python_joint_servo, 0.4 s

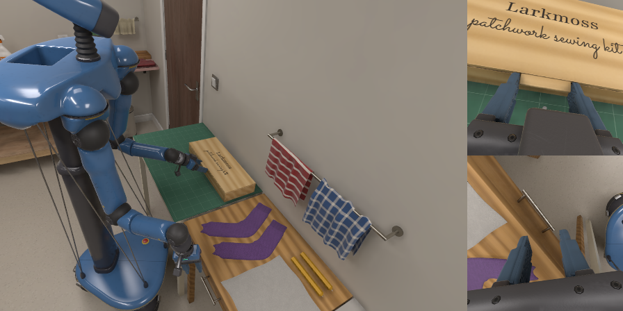R joints 33 3 112 8 -102 -120, 439 -410 92, 26 0 -97, -97 1 -26, 40. L joints -15 -24 117 -41 -56 54, 440 246 73, 72 37 -59, 46 -89 0, 70. Torso joints 706. Base. Camera 468 -1004 1108, 9 79 -60, 99 -4 10
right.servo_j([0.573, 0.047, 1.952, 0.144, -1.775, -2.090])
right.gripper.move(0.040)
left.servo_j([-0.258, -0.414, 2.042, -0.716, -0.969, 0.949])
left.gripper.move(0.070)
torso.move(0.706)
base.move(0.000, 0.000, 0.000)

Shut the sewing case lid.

right.servo_j([0.572, 0.049, 1.949, 0.145, -1.773, -2.090])
right.gripper.move(0.080)
left.servo_j([-0.258, -0.411, 2.031, -0.720, -0.963, 0.956])
left.gripper.move(0.094)
